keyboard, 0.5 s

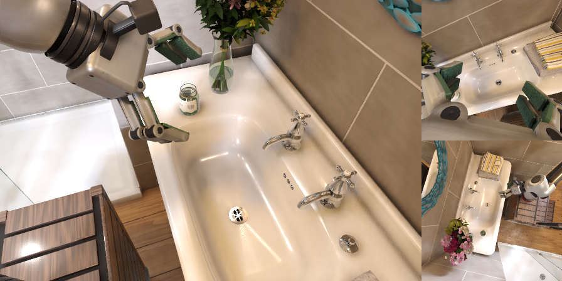R -38 269 310, 63 73 26, -13 42 -90, 111. Camera 1522, 1 76 65, 100 -1 0

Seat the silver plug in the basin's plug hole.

> d79 f72 s7 k10 e6 l1 x36
